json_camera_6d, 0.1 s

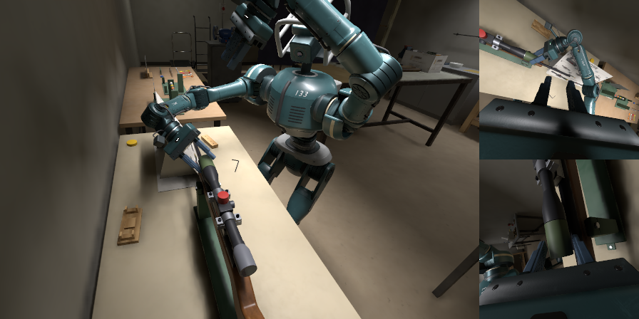R -106 10 724, 72 68 11, -69 70 19, 49. L -27 -260 608, -56 63 53, -42 -77 48, 30. Base. Camera 629, 7 -83 -55
{"right": {"position": [-0.106, 0.010, 0.724], "rotation": [-0.058, 0.212, -0.976, -0.688, 0.700, 0.193], "gripper": 0.049}, "left": {"position": [-0.027, -0.260, 0.608], "rotation": [-0.710, -0.046, -0.703, -0.422, -0.772, 0.476], "gripper": 0.030}, "base": [0.000, 0.000, 0.000]}

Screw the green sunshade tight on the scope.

{"right": {"position": [-0.106, 0.010, 0.724], "rotation": [0.012, 0.150, -0.989, -0.792, 0.605, 0.082], "gripper": 0.057}, "left": {"position": [-0.027, -0.260, 0.608], "rotation": [-0.710, -0.046, -0.703, -0.422, -0.772, 0.476], "gripper": 0.030}, "base": [0.000, 0.000, 0.000]}
